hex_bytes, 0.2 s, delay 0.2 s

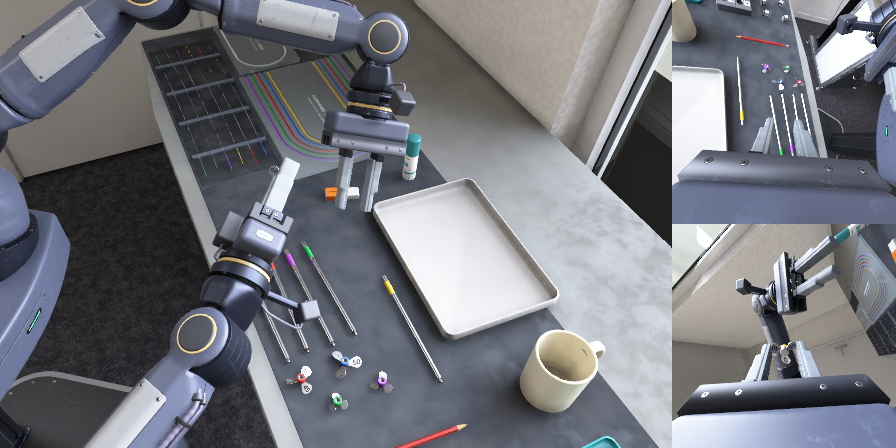R -58 499 513, 29 -21 93, -35 89 30, 35. L 34 599 569, -15 78 -60, -94 -30 -15, 28. Camera 777, 1 75 66, 100 -1 0

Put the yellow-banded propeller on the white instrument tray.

800800800800800800BBE85C90870D710990847BF4
